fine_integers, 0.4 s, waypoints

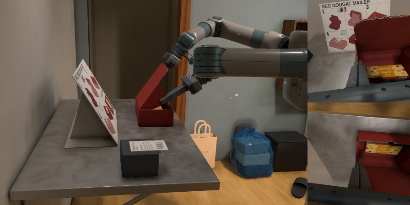R 708 -194 146, 57 11 -81, -14 99 4, 2. L 657 4 116, 83 19 -53, 25 -97 4, 2. Base. Camera 610 1288 468, 7 -96 -27, -100 -7 2
70837,-19359,14587,-1649,25186,1040,217,65735,362,11565,-26459,-3643,-14839,218,0,0,0

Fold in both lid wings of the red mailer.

70273,-19426,13700,-1780,24412,1126,390,65346,371,10668,-25760,-3412,-15871,388,14,4,-1
